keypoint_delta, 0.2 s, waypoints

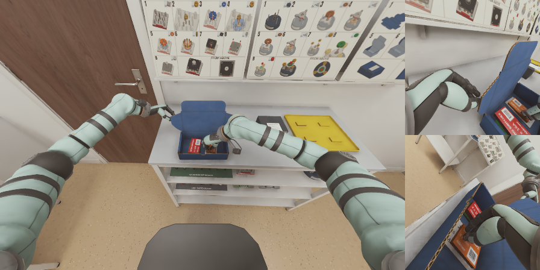R 33 519 362, 0 98 17, -100 -2 8, 1, tips 12 32 105, 18 46 105, 3 47 105. L -131 430 461, 73 60 -33, -34 -11 -93, 2, tips 13 -32 104, 18 -47 106, 3 -47 105. Base. Head 0 45. Camera 548, 0 76 65, 100 0 0

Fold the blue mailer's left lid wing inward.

R500507500506500500497500501t501500500i500500500m500500501 L498496465507506524506502534t500501500i500500499m500500500 B500499500
